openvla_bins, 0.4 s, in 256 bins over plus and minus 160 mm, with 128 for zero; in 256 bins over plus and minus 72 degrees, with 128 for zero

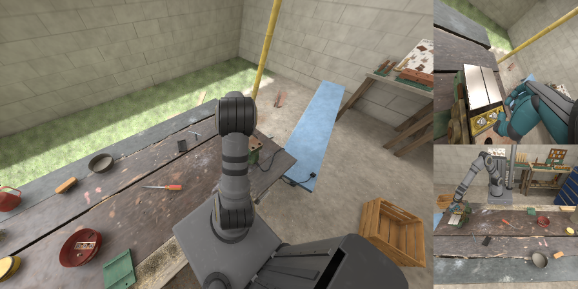R 124 -100 828, 13 71 69, 42 -67 61, 9, tips 15 24 91, 15 54 91, 5 37 62. Base. Head -38 52. Camera 1558, 0 -62 -78

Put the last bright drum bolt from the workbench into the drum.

106 129 116 130 132 136 27 128 128 128 128 128 128 128 128 128 128 128 128 128 128
